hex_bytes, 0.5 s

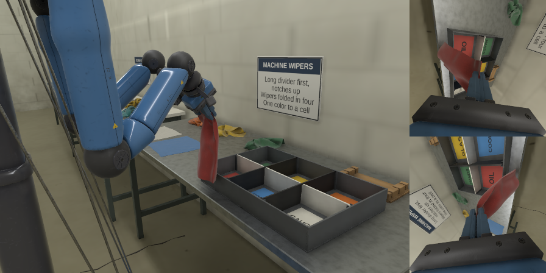R 9 211 956, 34 75 57, -67 62 -41, 6. L -33 212 1024, 60 78 18, 67 -61 41, 3. Base. Camera 512, -1 29 96, 100 5 0

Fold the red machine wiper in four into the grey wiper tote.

8A7783A2E71E7EE853FEE87087EA448F380A7EAFEC800800800
